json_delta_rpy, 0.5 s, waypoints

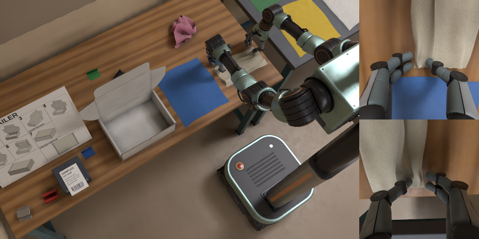R 545 -103 828, -1 22 -97, 100 -1 -1, 25, tips 0 -22 146, 12 20 146, -12 20 146. L 546 107 829, 0 -22 -98, -100 0 0, 24, tips 0 21 146, 12 -20 147, -12 -20 147. Base. Camera -96 860 2476, 28 -25 -93, -54 -84 6

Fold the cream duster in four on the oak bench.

{"right": {"position": {"x": -7.5, "y": -20.6, "z": 85.3}, "rotation": {"roll": 1.1, "pitch": -1.1, "yaw": 6.3}, "thumb": {"thumb_x": 0.0, "thumb_y": 0.1, "thumb_z": 0.0}, "index": {"index_x": 0.0, "index_y": 1.0, "index_z": 0.0}, "middle": {"middle_x": 0.0, "middle_y": 1.0, "middle_z": 0.0}}, "left": {"position": {"x": -9.9, "y": 22.0, "z": 84.1}, "rotation": {"roll": -0.9, "pitch": -1.1, "yaw": 0.0}, "thumb": {"thumb_x": 0.0, "thumb_y": -0.1, "thumb_z": 0.1}, "index": {"index_x": 0.0, "index_y": 0.1, "index_z": 0.1}, "middle": {"middle_x": 0.0, "middle_y": 0.1, "middle_z": 0.1}}, "base": {"forward": 0.2, "left": 0.0, "turn_left": 0.0}}
